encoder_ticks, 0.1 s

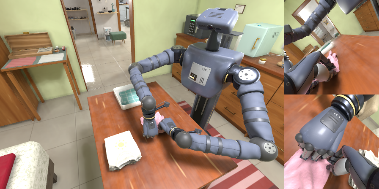R joints 81 15 -92 84 82 -74 -1, 506 7 20, -14 -41 -90, 30 85 -44, 1, tips 17 35 125, 23 52 126, 8 50 127, -12 47 121, -28 49 109. L joints 51 42 -65 98 120 -63 -74, 413 41 23, -14 -41 -90, 30 85 -43, 2, tips 16 -36 125, 21 -52 126, 4 -52 126, -13 -48 122, -28 -49 109. Torso joints 571. Base. Camera 858 382 679, -49 -63 -60, -79 62 0
2975,2214,1005,3002,2983,1203,2038,1,17,35,125,23,52,126,8,50,127,-12,47,121,-28,49,109,2623,2523,1304,3168,3416,1329,1201,2,16,-36,125,21,-52,126,4,-52,126,-13,-48,122,-28,-49,109,571,0,0,2048

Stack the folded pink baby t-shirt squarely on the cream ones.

2974,2214,1005,3000,2984,1203,2036,0,20,75,105,19,31,116,5,37,119,-12,47,121,-28,49,109,2622,2522,1303,3166,3414,1330,1201,0,20,-74,104,19,-29,115,5,-41,120,-13,-47,121,-27,-49,109,571,0,0,2048
